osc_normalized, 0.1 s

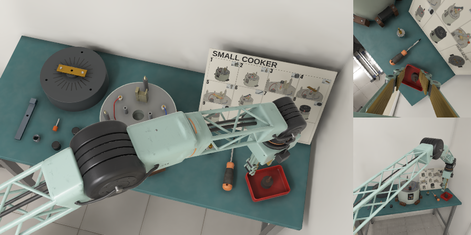R 670 -836 874, 1 0 -100, 71 -71 1, 54. Base. Camera 167 -679 2141, 43 10 -90, 24 -97 0

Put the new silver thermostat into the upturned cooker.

[0.046, 0.130, -0.001, 0.000, 0.000, 0.000, 0.39, 0.000, 0.000, 0.000]
